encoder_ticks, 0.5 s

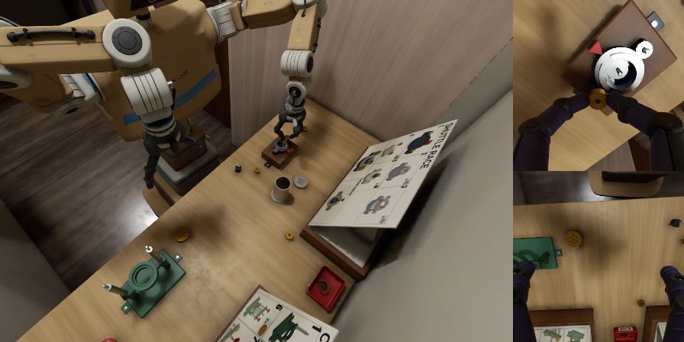R joints 146 15 -116 96 -76 50 75, 368 -176 285, 0 0 -100, 0 100 0, 126, tips 0 -74 146, 0 74 147. L joints 122 29 -127 106 -62 18 -144, 398 255 84, 0 0 -100, -61 -79 0, 15, tips 0 16 146, 0 -16 146. Torso joints 440. Base. Camera 736 -299 832, -35 41 -85, 70 71 6
3708,2223,725,3145,1184,2614,2901,126,0,-74,146,0,74,147,3431,2375,599,3256,1347,2255,408,15,0,16,146,0,-16,146,440,0,0,2048

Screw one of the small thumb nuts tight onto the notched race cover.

3708,2224,725,3145,1184,2614,2901,126,0,-74,146,0,74,147,3439,2370,585,3258,1359,2262,267,0,0,13,145,0,-13,145,440,0,0,2048
